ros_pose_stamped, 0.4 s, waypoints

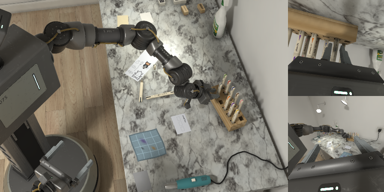R 456 -68 1210, -2 100 -7, 100 2 4, 110. L 636 646 839, 45 69 -57, -83 55 0, 26. Camera 903 -331 2272, -31 45 -84, 82 58 1
right_pose: {position: {x: 0.4560, y: -0.0676, z: 1.2097}, orientation: {x: -0.503, y: -0.531, z: -0.486, w: 0.478}}
right_gripper: {position: 0.1100}
left_pose: {position: {x: 0.6364, y: 0.6464, z: 0.8393}, orientation: {x: -0.419, y: 0.780, z: 0.220, w: 0.408}}
left_gripper: {position: 0.0260}

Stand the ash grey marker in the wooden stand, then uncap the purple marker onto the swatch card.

right_pose: {position: {x: 0.4558, y: -0.0676, z: 1.2098}, orientation: {x: -0.503, y: -0.531, z: -0.486, w: 0.478}}
left_pose: {position: {x: 0.6586, y: 0.6099, z: 0.8381}, orientation: {x: -0.427, y: 0.797, z: 0.203, w: 0.376}}
